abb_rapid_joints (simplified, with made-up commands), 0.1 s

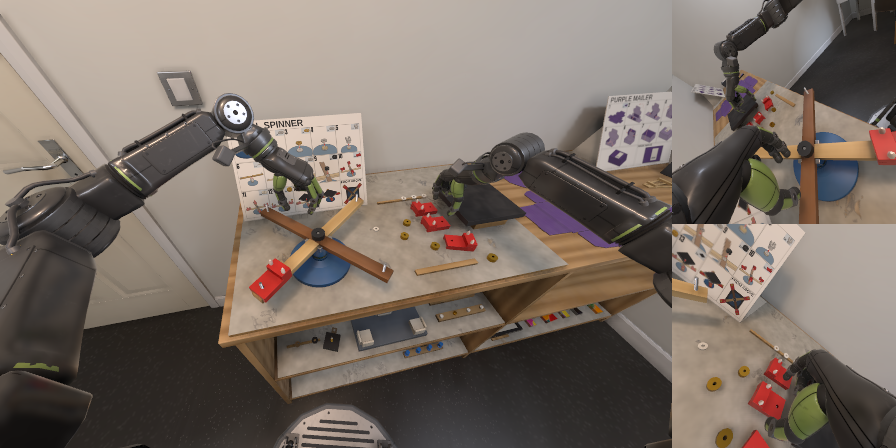R joints 84 50 -78 82 75 -62 18, 616 -270 124, 0 1 -100, 96 27 0, 38, tips 15 10 124, 15 83 125, 6 44 74, -10 41 66, -21 39 60. L joints 88 37 -73 80 113 -80 -47, 514 114 180, 0 0 -100, 2 100 0, 43, tips 15 -18 125, 24 -75 125, 6 -75 126, -10 -41 65, -22 -39 59. Torso joints 384. Base. Head 3 44. Camera 106 3 517, 72 4 -69, 5 -100 0
T_ROB_R: MoveAbsJ [84.5,49.7,-77.8,81.9,75.0,-61.7,17.8], v10, fine, tool0;
T_ROB_R: g_MoveTo 38.0;
T_ROB_R: Set_thumb [15.2,10.3,124.2];
T_ROB_R: Set_index [14.8,83.1,125.1];
T_ROB_R: Set_middle [6.3,43.5,74.2];
T_ROB_R: Set_ring [-9.7,40.6,65.9];
T_ROB_R: Set_little [-21.4,38.8,59.6];
T_ROB_L: MoveAbsJ [88.2,36.9,-72.9,80.0,112.8,-80.2,-47.4], v10, fine, tool0;
T_ROB_L: g_MoveTo 42.5;
T_ROB_L: Set_thumb [14.8,-18.0,124.7];
T_ROB_L: Set_index [23.8,-75.5,125.3];
T_ROB_L: Set_middle [5.9,-75.4,125.6];
T_ROB_L: Set_ring [-10.0,-40.8,65.4];
T_ROB_L: Set_little [-21.6,-38.9,59.4];
Set_torso [383.8];
Set_base [0.0,0.0,0.0];
Set_head [3.0,43.5];

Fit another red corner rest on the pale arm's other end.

T_ROB_R: MoveAbsJ [81.8,47.5,-79.7,75.9,74.0,-56.5,15.6], v300, fine, tool0;
T_ROB_R: g_MoveTo 37.7;
T_ROB_R: Set_thumb [15.2,10.4,124.2];
T_ROB_R: Set_index [14.8,82.9,125.1];
T_ROB_R: Set_middle [6.3,43.5,74.3];
T_ROB_R: Set_little [-21.2,38.7,59.7];
T_ROB_L: MoveAbsJ [88.1,36.9,-72.9,80.1,112.8,-80.1,-47.4], v10, fine, tool0;
T_ROB_L: g_MoveTo 42.7;
T_ROB_L: Set_thumb [14.6,-18.1,124.7];
T_ROB_L: Set_index [23.8,-75.9,125.3];
T_ROB_L: Set_middle [5.9,-75.4,125.7];
T_ROB_L: Set_ring [-10.0,-40.8,65.5];
T_ROB_L: Set_little [-20.8,-39.6,59.6];
Set_base [0.0,-0.1,0.0];
